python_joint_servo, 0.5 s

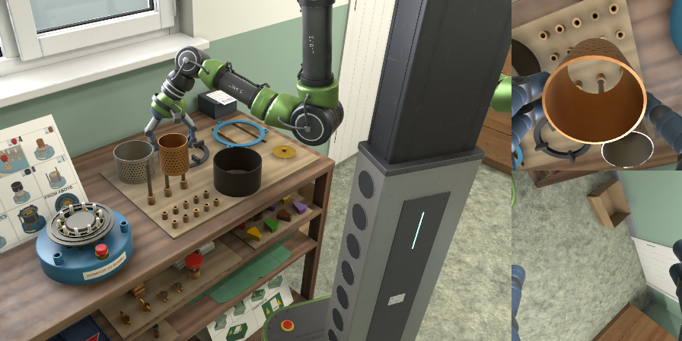R joints -2 -52 139 0 -94 -1, 211 -216 226, 55 3 -84, 84 5 55, 126, tips 0 -75 146, 12 74 147, -12 74 147. L joints 43 -15 122 -28 -79 -135, 281 480 235, -1 -1 -100, 0 100 -1, 72, tips 0 44 145, 12 -46 146, -12 -45 147. Torso joints 806. Base. Camera -818 644 909, 77 -29 -57, -33 -94 3
right.servo_j([-0.029, -0.904, 2.425, -0.005, -1.640, -0.025])
right.gripper.move(0.126)
right.move_thumb(0.000, -0.075, 0.146)
right.move_index(0.012, 0.074, 0.147)
right.move_middle(-0.012, 0.074, 0.147)
left.servo_j([0.755, -0.260, 2.123, -0.497, -1.381, -2.350])
left.gripper.move(0.072)
left.move_thumb(0.000, 0.044, 0.145)
left.move_index(0.012, -0.046, 0.146)
left.move_middle(-0.012, -0.045, 0.147)
torso.move(0.806)
base.move(0.000, 0.000, 0.000)

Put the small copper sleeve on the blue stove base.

right.servo_j([-0.030, -0.904, 2.425, -0.005, -1.641, -0.024])
left.servo_j([1.127, -0.056, 1.912, -0.340, -1.245, -2.621])
left.gripper.move(0.058)
left.move_thumb(0.000, 0.021, 0.141)
left.move_index(0.012, -0.025, 0.144)
left.move_middle(-0.012, -0.025, 0.145)
